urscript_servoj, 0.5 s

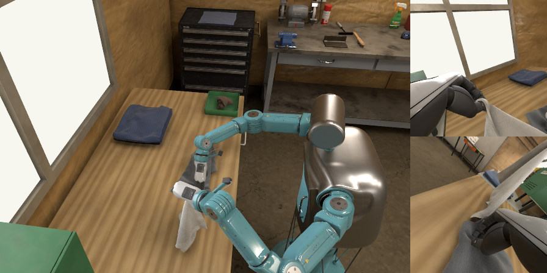R joints 93 16 -87 59 111 -61 -54, 604 -27 838, 0 1 -100, 5 100 1, 1, tips 16 43 122, 22 60 125, 4 58 124. L joints 92 56 -41 90 88 -68 29, 618 270 1152, 20 -55 -81, -95 11 -30, 0, tips 17 -41 124, 22 -54 125, 5 -52 123. Torso joints 210. Base. Camera 447 947 1979, 11 -76 -64, -99 -15 1
servoj([1.6153, 0.2875, -1.5129, 1.0219, 1.9453, -1.0589, -0.9485]) # right
rq_move(254) # right
set_thumb([0.016, 0.043, 0.122]) # right
set_index([0.022, 0.060, 0.125]) # right
set_middle([0.004, 0.058, 0.124]) # right
servoj([1.6062, 0.9769, -0.7180, 1.5762, 1.5350, -1.1875, 0.5129]) # left
rq_move(255) # left
set_thumb([0.017, -0.041, 0.124]) # left
set_index([0.022, -0.054, 0.125]) # left
set_middle([0.005, -0.052, 0.123]) # left
set_torso([0.210])
set_base([0.000, 0.000, 0.0000])

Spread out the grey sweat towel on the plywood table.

servoj([1.6095, 0.2872, -1.5195, 1.0185, 1.9392, -1.0600, -0.9523]) # right
rq_move(255) # right
set_thumb([0.020, 0.073, 0.105]) # right
set_index([0.019, 0.035, 0.114]) # right
set_middle([0.005, 0.047, 0.119]) # right
servoj([1.6421, 0.9694, -0.7070, 1.5469, 1.5406, -1.2158, 0.5108]) # left
set_thumb([0.021, -0.077, 0.103]) # left
set_index([0.019, -0.030, 0.112]) # left
set_middle([0.005, -0.044, 0.118]) # left
